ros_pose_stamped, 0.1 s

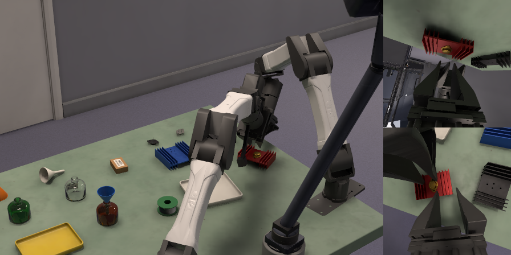R 370 -298 49, -19 61 -77, 96 28 -1, 40. L 328 -269 58, 23 -65 -72, 95 33 1, 28. Camera -668 960 1005, 62 -61 -50, -69 -72 2
right_pose: {position: {x: 0.3704, y: -0.2985, z: 0.0488}, orientation: {x: -0.565, y: -0.753, z: -0.197, w: 0.274}}
right_gripper: {position: 0.0400}
left_pose: {position: {x: 0.3277, y: -0.2686, z: 0.0581}, orientation: {x: 0.539, y: 0.755, z: -0.215, w: 0.305}}
left_gripper: {position: 0.0278}

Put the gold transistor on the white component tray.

right_pose: {position: {x: 0.3688, y: -0.2960, z: 0.0415}, orientation: {x: -0.565, y: -0.753, z: -0.198, w: 0.273}}
left_pose: {position: {x: 0.3284, y: -0.2738, z: 0.0548}, orientation: {x: 0.538, y: 0.754, z: -0.217, w: 0.308}}
